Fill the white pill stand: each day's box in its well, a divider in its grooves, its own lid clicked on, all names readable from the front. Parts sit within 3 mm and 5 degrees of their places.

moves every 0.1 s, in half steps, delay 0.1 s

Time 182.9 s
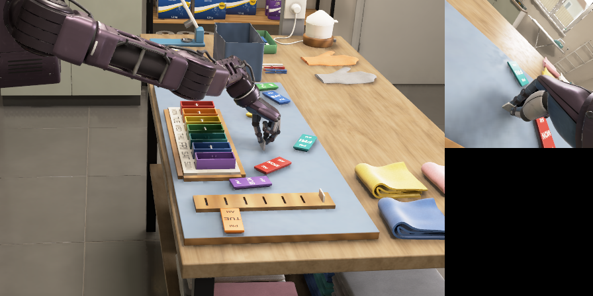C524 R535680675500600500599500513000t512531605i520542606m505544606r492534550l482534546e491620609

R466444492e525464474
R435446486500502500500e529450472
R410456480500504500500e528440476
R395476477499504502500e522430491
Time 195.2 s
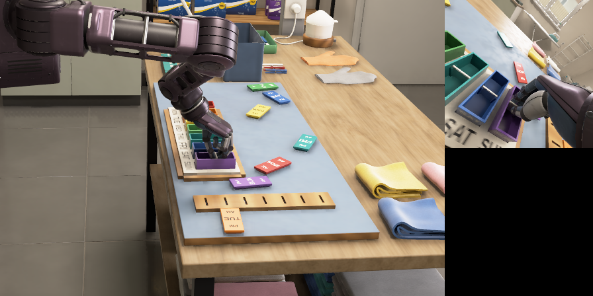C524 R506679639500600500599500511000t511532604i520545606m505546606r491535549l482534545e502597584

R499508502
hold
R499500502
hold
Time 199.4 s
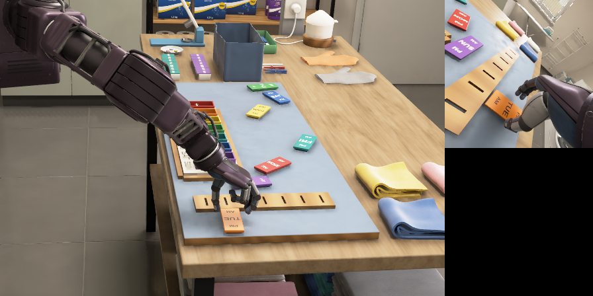C524 R516678580500600500599500512048t512509605i520569605m505570606r491534555l482533550e476597522

R502512504500498500500
R505524506
R504526505
R499520504
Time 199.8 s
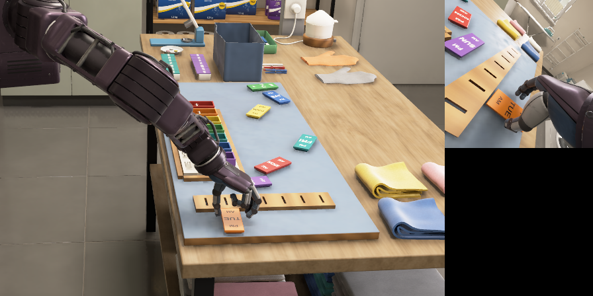C524 R517681580500600500599500512048t512509605i520569605m505570606r491534555l482533550e477598523

R498518503
R499516502
R499510502
R499504502
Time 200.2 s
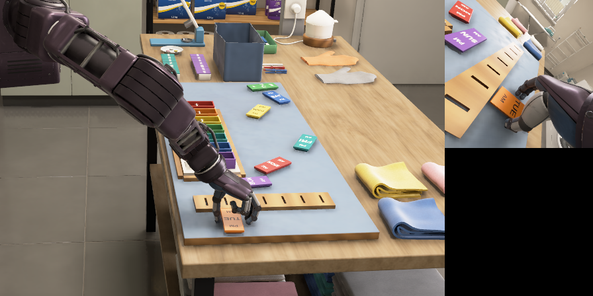C524 R517685580500600500599500512048t512509605i520569605m505570606r491534555l482533550e479600525

hold
Rt500507500i500494500m500494500
Rt500513500i500488500m500488500
Ri500488500m500488500
Rt500501500i500499500m500500499
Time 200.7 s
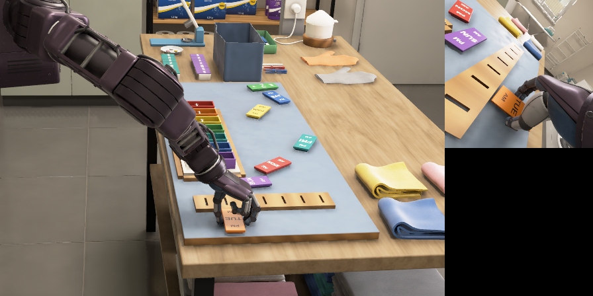C524 R517685580500600500599500512038t512514605i520564605m505565606r491534555l482533550e479600525

Rt501508498i499499499m500500499r500500499l501500499
Rt502515497i499496499m500497498r500500497l501500498
Rt502516497i499494499m500494499
Rt501515497i499491498m500492498l501500498
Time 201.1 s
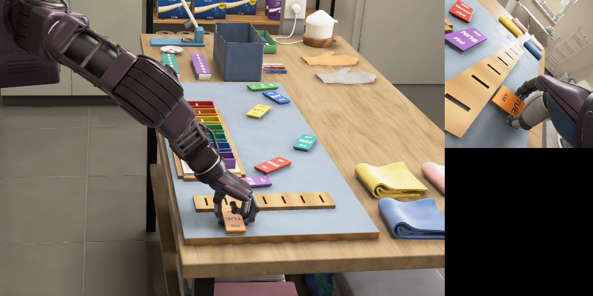C524 R517685580500600500599500512036t512516605i520564605m505565605r491534554l482533549e479600525

Ri499490498r500500498l501500498
Rt501515497r500500498
Rr500500498l500500498
hold
R499488502r500500498l500500498
R499470502
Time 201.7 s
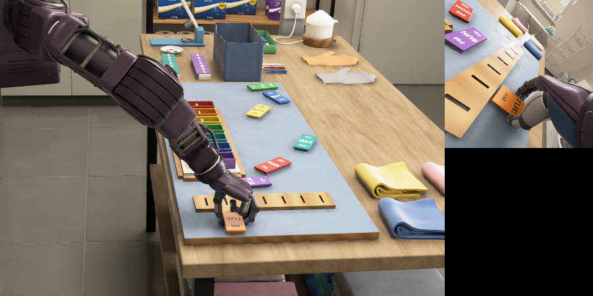C524 R517685580500600500599500512035t512516605i520563605m506564605r492533550l482533545e479600525

R499454502
R499448502r500501498l500501499
R499448502
R499448502
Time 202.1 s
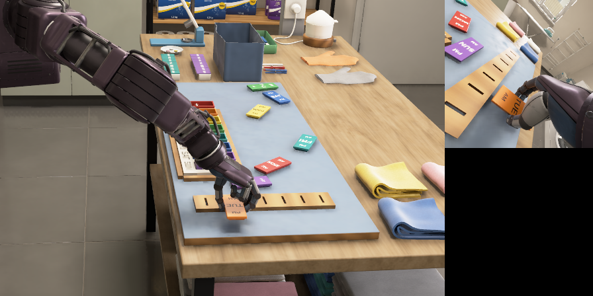C524 R517676580500600500599500512035t512516605i520563605m506564605r492534548l482534544e476597522

R499460502
R499480502
R499494502
hold
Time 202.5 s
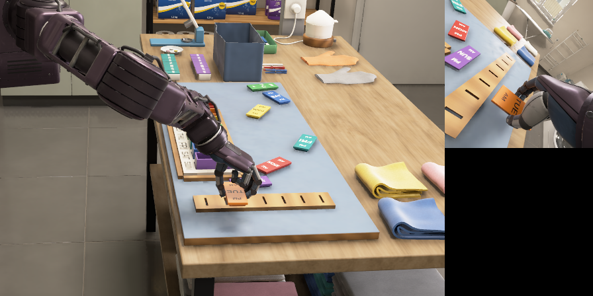C524 R517670580500600500599500512035t512516605i520563605m506564605r492534548l482534543e474595520

hold
B503503504
B511510514
B522520528
R504502511499500502500 B532530542
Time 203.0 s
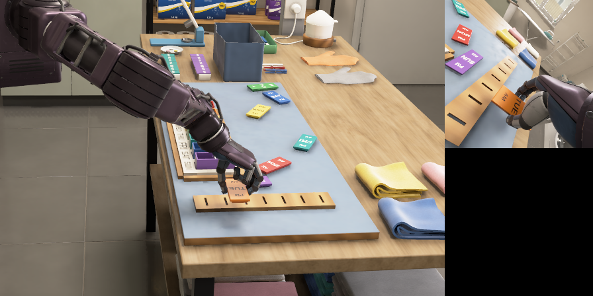C524 R519670586500600501599500515035t512516605i520563605m506564605r492534548l482534543e476595523

B538536550
B540539553
B539538552
B534533546
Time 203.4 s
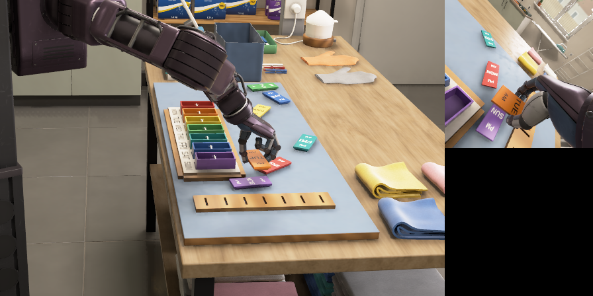C524 R529670628499600500595501530035t512516605i520563605m506564605r492534548l482534543e495595556

B526524534
B516515520
hold
hold
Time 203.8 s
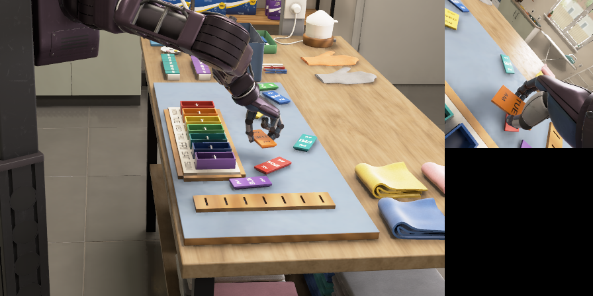C524 R532670653499600500593501538035t512516605i520563605m506564605r492534548l482534543e505595582

hold
hold
hold
R498498506
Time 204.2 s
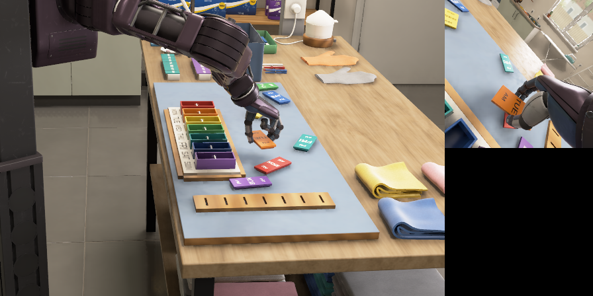C524 R532670651499600500593501538035t512516605i520563605m506564605r492534548l482534543e505595582

hold
hold
hold
hold
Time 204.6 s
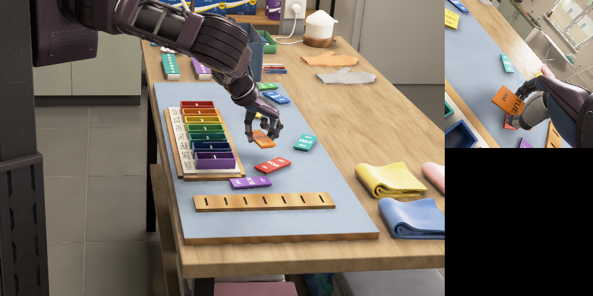C524 R532670651499600500593500538035t512516605i520563605m506564605r492534548l482534543e505595582

R488500516500490500500
R476500535500478500500
R459500562500460500500
R445500581500446500500
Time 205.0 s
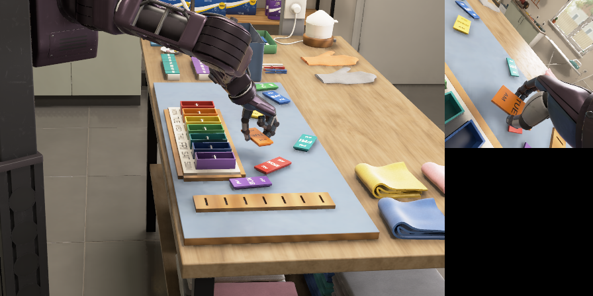C524 R529670656499600500588501547035t512516605i520563605m506564605r492534548l482534543e506595583

R434500595500436500500
R431500598500432500500e535496566
R433500597501434498500
R434500595501434498500
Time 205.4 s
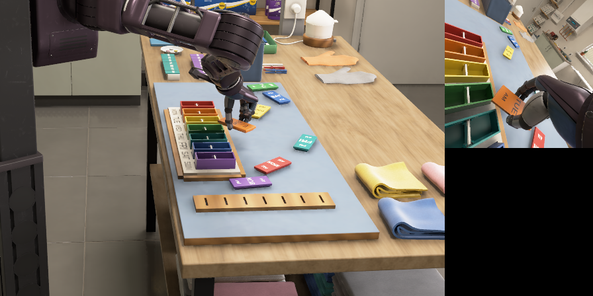C524 R516670675500600500559500581035t512516605i520563605m506564605r492534548l482534543e513596594

R434500595502434501500
R433500597502434501500e525484604
R433502597500434500500e520476617
R437504590500438500500e511468618
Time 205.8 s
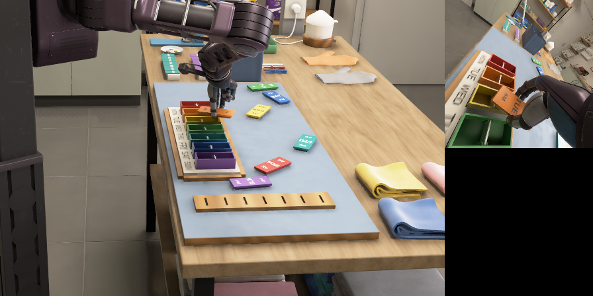C524 R503671694500600500516500599035t512516605i520563605m506564605r492534548l482534543e519595613

R450506573500452500500
R466508549500468500500
R482506521500484500500
R492500507
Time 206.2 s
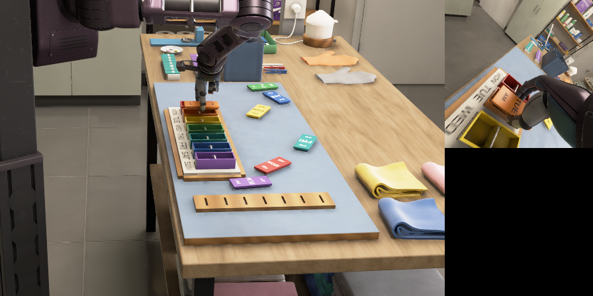C524 R494672708500600499486501599035t512516605i520563605m506564605r492534548l482534543e520590634

hold
hold
hold
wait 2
R497500498
